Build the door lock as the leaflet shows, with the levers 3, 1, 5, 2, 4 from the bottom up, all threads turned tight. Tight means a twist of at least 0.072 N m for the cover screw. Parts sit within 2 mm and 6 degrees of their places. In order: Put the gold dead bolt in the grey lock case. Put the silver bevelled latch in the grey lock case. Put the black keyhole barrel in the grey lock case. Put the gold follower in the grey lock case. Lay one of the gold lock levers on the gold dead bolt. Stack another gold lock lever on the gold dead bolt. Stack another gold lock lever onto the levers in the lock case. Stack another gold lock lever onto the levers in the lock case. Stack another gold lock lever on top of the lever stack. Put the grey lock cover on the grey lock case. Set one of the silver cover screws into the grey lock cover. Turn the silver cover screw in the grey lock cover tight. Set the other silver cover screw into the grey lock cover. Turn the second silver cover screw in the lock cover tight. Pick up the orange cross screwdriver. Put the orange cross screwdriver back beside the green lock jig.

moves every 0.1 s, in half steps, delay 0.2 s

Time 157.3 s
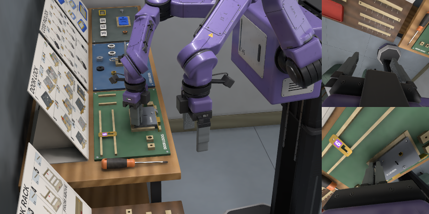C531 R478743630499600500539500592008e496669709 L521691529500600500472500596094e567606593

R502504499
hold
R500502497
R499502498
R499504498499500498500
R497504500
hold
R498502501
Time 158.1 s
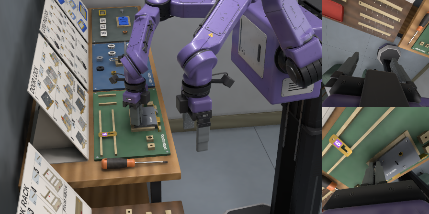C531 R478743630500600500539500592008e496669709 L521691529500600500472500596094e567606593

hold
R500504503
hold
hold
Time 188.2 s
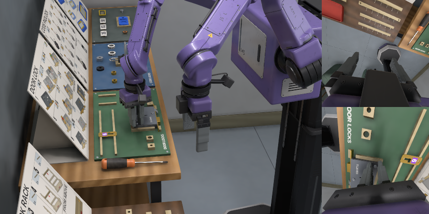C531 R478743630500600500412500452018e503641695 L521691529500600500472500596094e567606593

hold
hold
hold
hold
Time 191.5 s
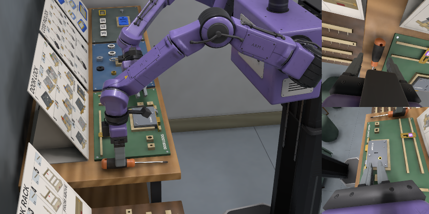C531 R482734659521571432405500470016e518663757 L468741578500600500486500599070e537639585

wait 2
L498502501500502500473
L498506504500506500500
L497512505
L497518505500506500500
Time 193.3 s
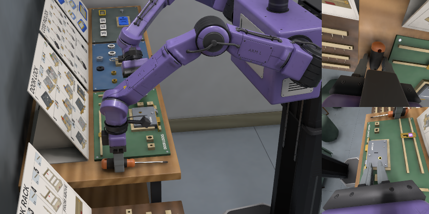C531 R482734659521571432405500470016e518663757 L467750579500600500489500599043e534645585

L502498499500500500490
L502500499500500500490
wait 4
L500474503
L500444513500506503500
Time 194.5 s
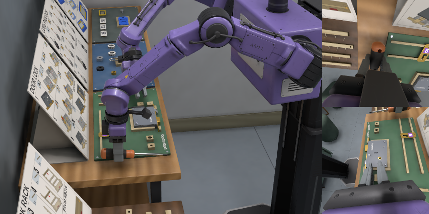C531 R481734659521571433405500470016e518663757 L466740584495600500498500600033e537639586

L523422671517568550500e564422503
L529432648521560552500e558436474
L534432623527550553500
L539432604532542553500
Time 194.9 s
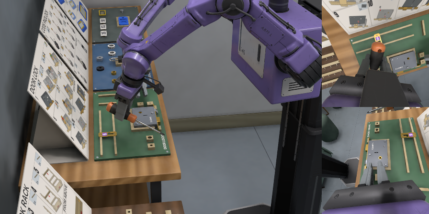C531 R482734659521571432405500470016e518663757 L468722615469594513539500592033e548621591

L541430587538532554500
L542434572542524556500
L541438554545514556500
L542444543549506558500
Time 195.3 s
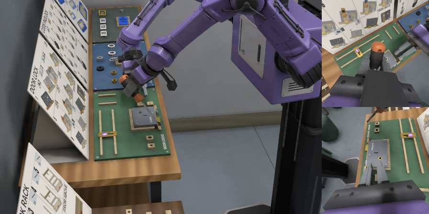C531 R482734659521571432405500470016e518663757 L475711632448576538560501580033e557614581

L544452539550496560500
L546460538550488563500
L544476542545482559500
L539494543538480551500
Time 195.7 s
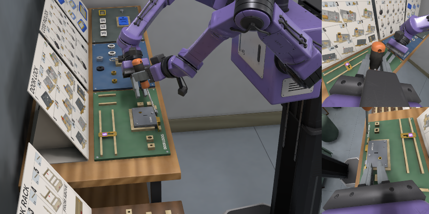C531 R482734659521571433405500470016e518663757 L482702640429541557562501578033e558618564

L526512536526484533500
L512524524515488519500
L502522512
L501518504
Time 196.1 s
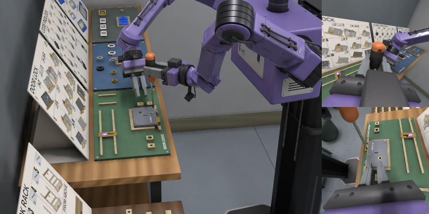C531 R481734659521571432404500470016e518663757 L488700647416508554554500584033e547627568

hold
L502506499
L500504500
hold
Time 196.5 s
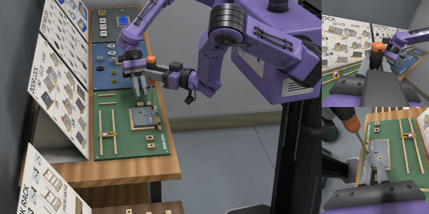C531 R482734659521571433405500470016e518663757 L489703648415506553553500585033e543632571

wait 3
L500500497
L499502496
L499506496
L500508497
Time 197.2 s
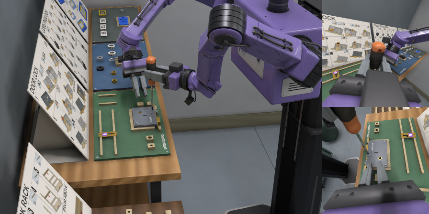C531 R482734659521571432405500470016e518663757 L489703649415506553553500585033e543632571

L502510499
L500510500498502501500
L500510500
L500508500
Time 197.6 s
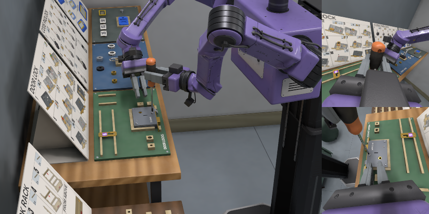C531 R482734659521571432405500470016e518663757 L488705648415506552553500585033e542633571

hold
hold
L500504500
hold
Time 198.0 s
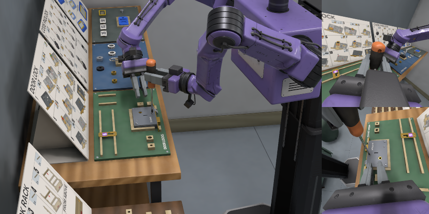C531 R482734659521571432405500470016e518663757 L489706648415505553553501585033e541634572

hold
L501504502500514500500
L501504502498528501500
L502504503500540500500
L502504503498542501500
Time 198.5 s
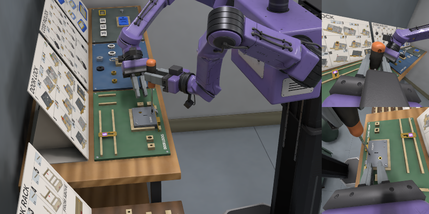C531 R482734659521571432405500470016e518663757 L489706648417505556556501583033e542634571

L502504503497542500500e510508458
L504504502496542501500
L503504500497542502500
L504504499497542502500
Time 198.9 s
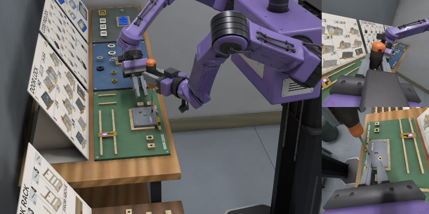C531 R482734659521571432405500470016e518663757 L489706649434505575575500566033e544634564

L503502500498542501500
L503502500498542501500
L503502500498544501500
L503502500497542502500
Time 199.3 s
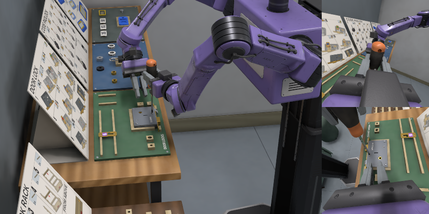C531 R482734659521571432404500470016e518662757 L490706649455505589589500545033e544636560

L503502500497530502500
hold
hold
hold
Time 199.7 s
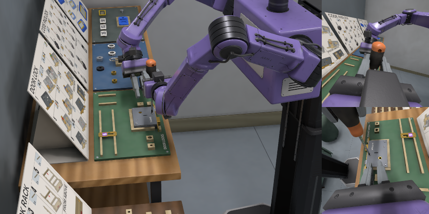C531 R482734659521571432404500470016e518662757 L490706649475506597597500525033e543636562

hold
L497502500498490501500
L497500500498478501500
L496498498500472503500
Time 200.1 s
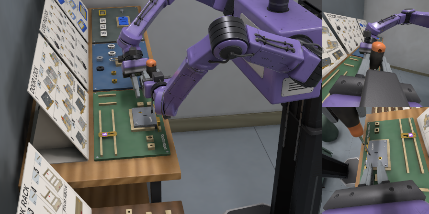C531 R482734659521571432405500470016e518662757 L490706649475505597597500525033e543637562

L498498497498474501500
L498494497500484500500
L499492498498492501500
L500490500
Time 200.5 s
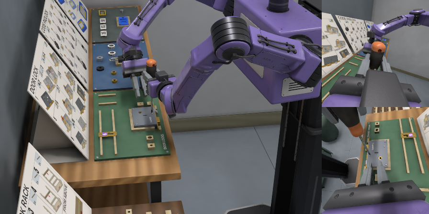C531 R482734659521571432405500470016e517662757 L490706649461506592592501539033e544636560

L500490500
L501492502
hold
hold
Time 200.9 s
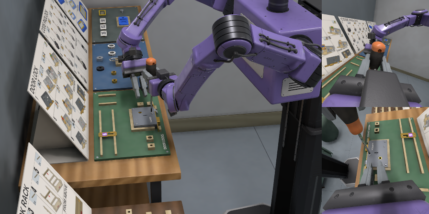C531 R482734659521571432405500470016e517662757 L489704649459506591591502541033e545635560

hold
L491482489500486500500
L481468477502472499500
L464466455502450499500
L452480436503436500500
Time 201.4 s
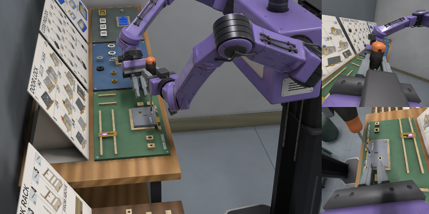C531 R481734659521571432405500470016e517662757 L489703648456506590590502544033e545634560

L443494425500430500500
L442504424500434500500
L455512441500450500500
L472518461500466500500
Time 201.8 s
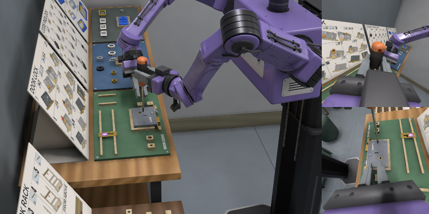C531 R482734659521571433405500470016e517662757 L481699638428505569569501572033e549630557

L488518482500482500500
L497514492
L499508498
L500504500
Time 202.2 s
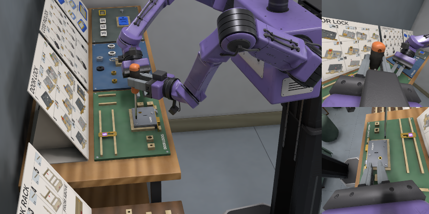C531 R482734659521571432405500470016e517662757 L476702631416506553554501584033e548631560

L500504500
hold
hold
hold
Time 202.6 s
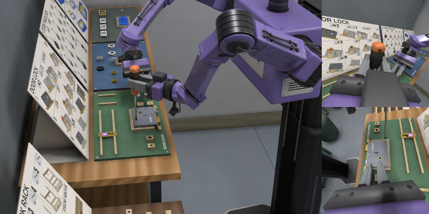C531 R482734659521571432405500470016e517662757 L476703631415506553553501585033e547631560

hold
L500502500
L499504498502500499500
L499508498
L499510498
L500512500
L501510502
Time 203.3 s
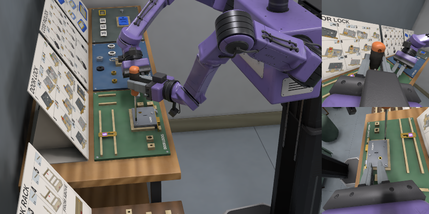C531 R482734659521571432405500470016e517662757 L476704631415506553553500585033e546632560

L503508500
L503506500
L502506499
hold
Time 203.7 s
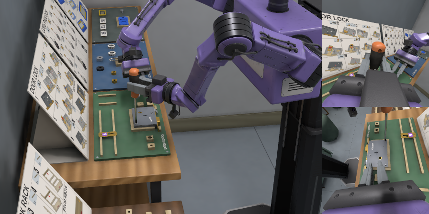C531 R482734659521571432405500470016e517662757 L475706631415506553553500585033e545633560

hold
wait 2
L500504503500514500500
L501504504500528500500
L501504504500540500500
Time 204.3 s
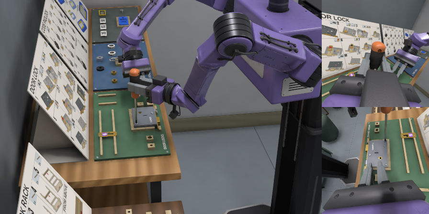C531 R482734659521571432405500470016e517662757 L476706631415505553553500585033e545634560

L502504503500542500500
L504504502498542501500
L504504502497542500500
L501504502497542500500
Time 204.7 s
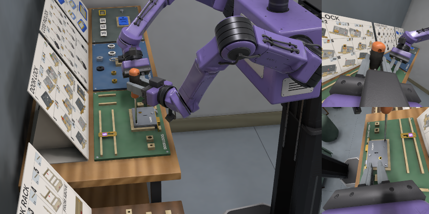C531 R482734659521571433405500470016e517662757 L476706632427505568568500573033e547635556

L501504502497542500500
L503502500498542501500
L503502500498544501500
L503502500498544501500
